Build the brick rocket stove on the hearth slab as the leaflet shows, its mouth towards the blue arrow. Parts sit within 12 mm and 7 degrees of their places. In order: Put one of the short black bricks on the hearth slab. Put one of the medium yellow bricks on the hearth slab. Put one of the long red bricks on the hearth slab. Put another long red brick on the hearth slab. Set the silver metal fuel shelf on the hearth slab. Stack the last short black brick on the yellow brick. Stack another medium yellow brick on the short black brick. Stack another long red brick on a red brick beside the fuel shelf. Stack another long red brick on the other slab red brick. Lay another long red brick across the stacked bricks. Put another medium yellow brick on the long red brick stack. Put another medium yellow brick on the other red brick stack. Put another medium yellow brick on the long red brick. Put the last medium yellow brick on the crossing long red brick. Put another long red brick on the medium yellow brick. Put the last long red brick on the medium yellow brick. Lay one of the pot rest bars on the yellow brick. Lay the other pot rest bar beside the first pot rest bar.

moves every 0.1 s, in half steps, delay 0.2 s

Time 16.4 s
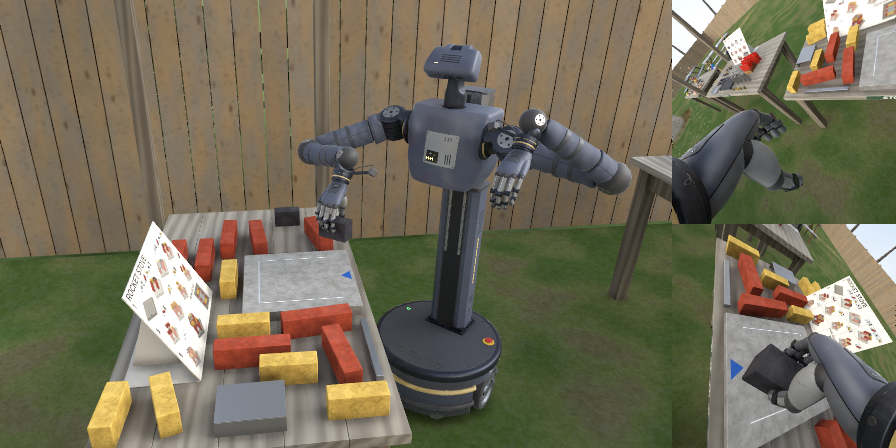C525 R500690647500600500453500412044t515516624i521575625m504575626r488575622l472574609e476658741 L615645595500600500562500579072t515496625i521410626m504410625r488409622l472408608e699638616

B549504572
B555506578
R502498499 B560507582
L504502499 B564507583
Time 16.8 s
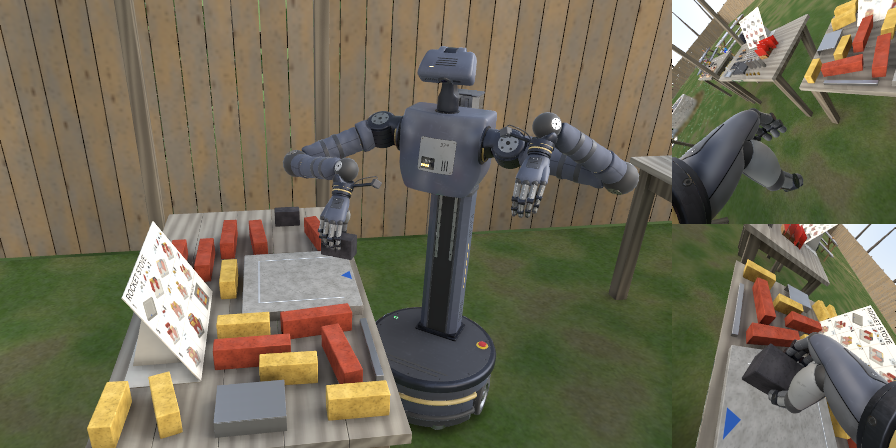C525 R504690614500600500469500405044t515516624i521575625m504575626r488575622l472574609e465658707 L625645582500600501548499588072t515496625i521410626m504410625r488409622l472408608e704638617

L504502499e500504500 B566508583
B568508585
R503494500 B569508582
B568508578
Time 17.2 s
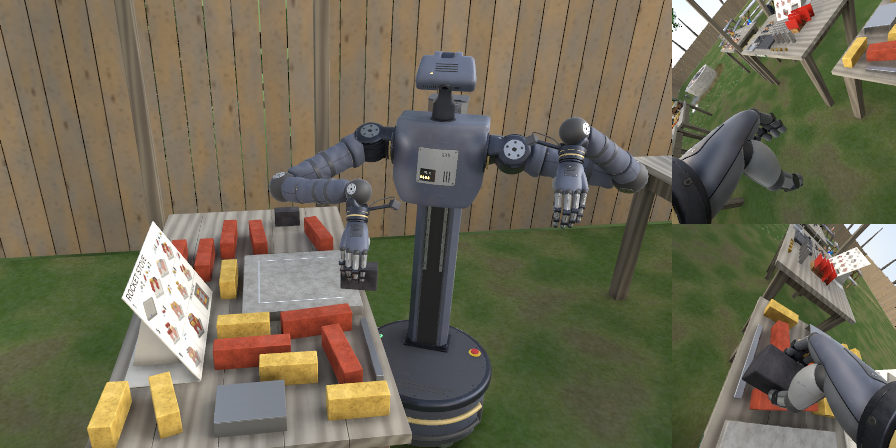C525 R520690568500600500493500400044t515516624i521575625m504575626r488575622l472574609e459658651 L645645567500600501525499597072t515496625i521410626m504410625r488409622l472408608e713638621

B565507575
B562507569
B557506563
L501498504 B551505557
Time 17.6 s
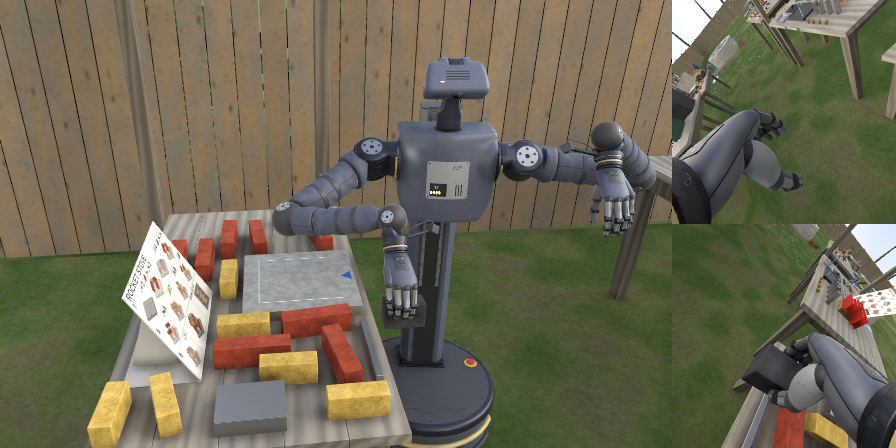C525 R545690526500600500517500401044t515516624i521575625m504575626r488575622l472574609e467658592 L668645555500600501501499600072t515496625i521410626m504410625r488409622l472408608e720638625

B545505548
B538504540
R498494504 B530503529
R496494505 L498498504 B521503517
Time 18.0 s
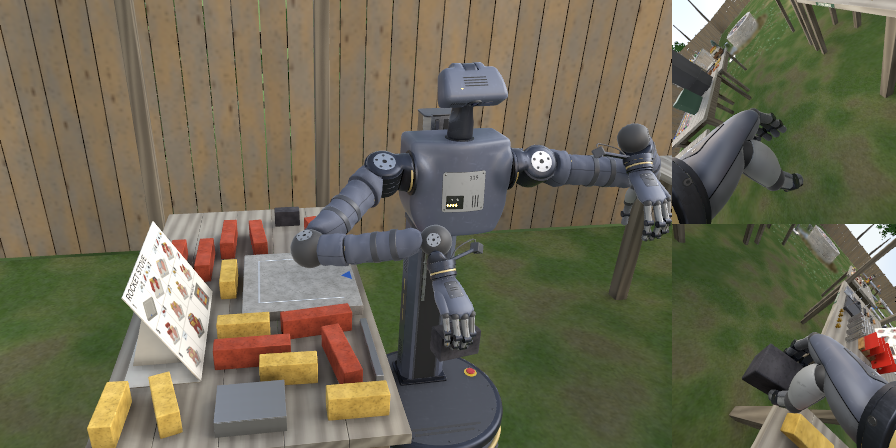C525 R571690500500600500535500406044t515516624i521575625m504575626r488575622l472574609e483658548 L686645551500600501483499599072t515496625i521410626m504410625r488409622l472408608e726638629

L495498503 B512502507
R493492505
B501502494
B501502492
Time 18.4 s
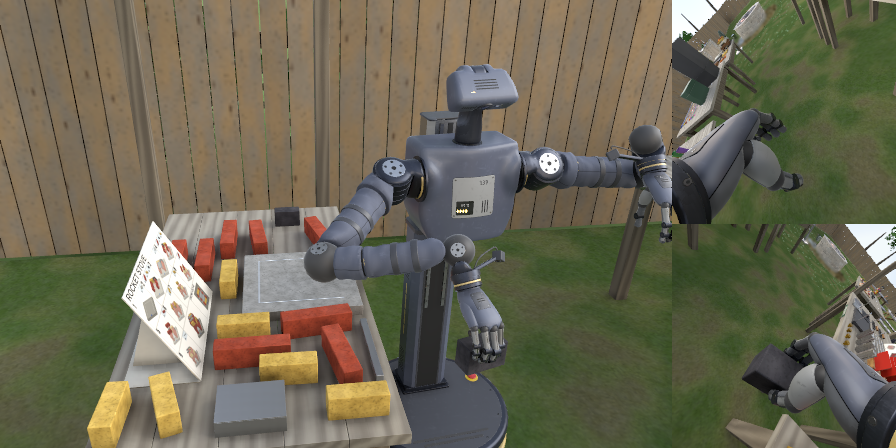C525 R580690492500600500540500408044t515516624i521575625m504575626r488575622l472574609e492658531 L692645548499600501478499597072t515496625i521410626m504410625r488409622l472408608e728638629

B502502487
B502502479
R500496500500502500500 L499500498 B503502472
R497496502 B505502466
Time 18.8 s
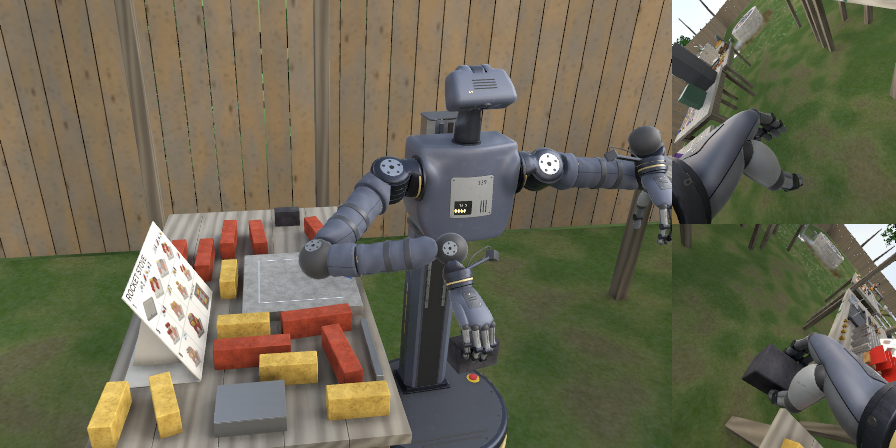C525 R575690492500600500537500407044t515516624i521575625m504575626r488575622l472574609e489658533 L689645545499600501481499598072t515496625i521410626m504410625r488409622l472408608e728638624

B506502461
L500500500 B506502454
B506502448
L498498501 B507502443
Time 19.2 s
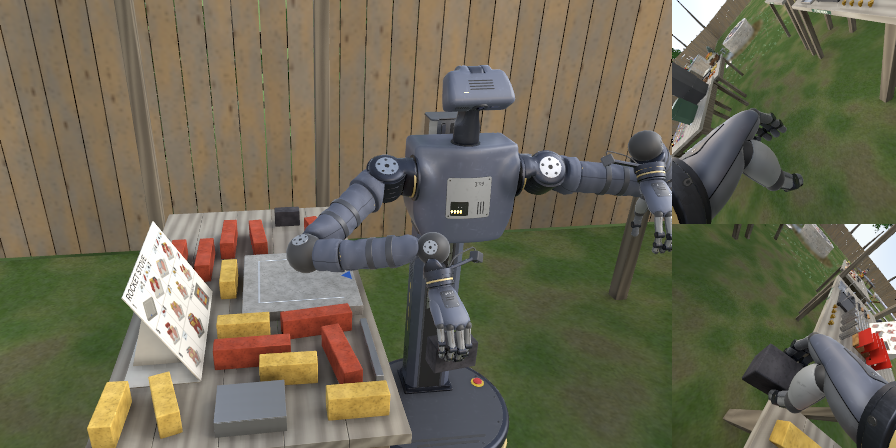C525 R562690492500600500527500404044t515516624i521575625m504575626r488575622l472574609e481658541 L681645533500600501491499600072t515496625i521410626m504410625r488409622l472408608e727638610

R497494502 B508502438
B509502433
B509502428
L498500501 B509502423
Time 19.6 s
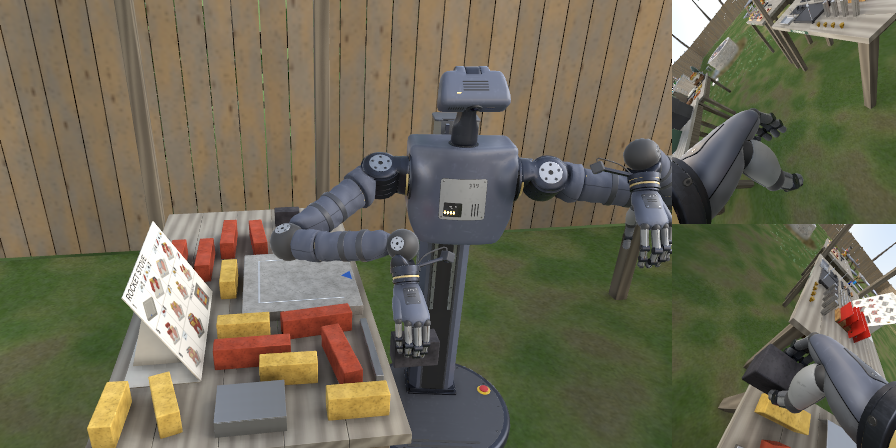C525 R541690495500600500510500401044t515516624i521575625m504575626r488575622l472574609e470658556 L665645516500600501507499600072t515496625i521410626m504410625r488409622l472408608e723638585

B510501420
B511501417
R498496501 B511501414
B511501411
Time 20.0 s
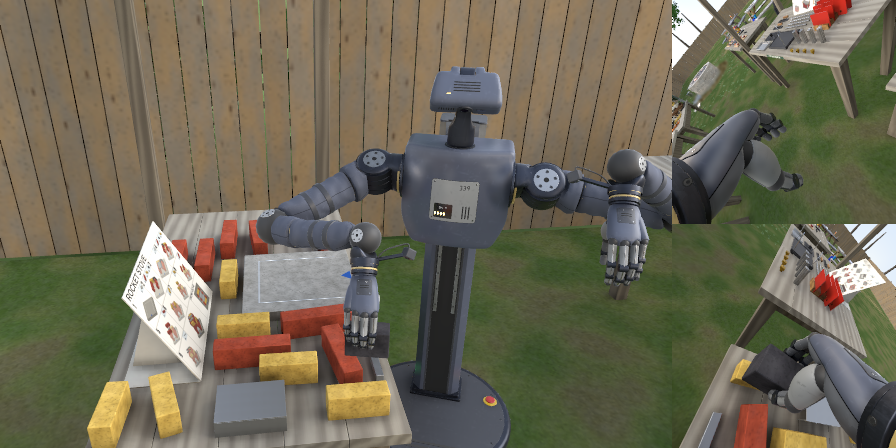C525 R515690504500600500489500401044t515516624i521575625m504575626r488575622l472574609e458658578 L640645498500600501528499596072t515496625i521410626m504410625r488409622l472408608e712638553

B511501409
L500498503 B511501407
B511501406
B512501406
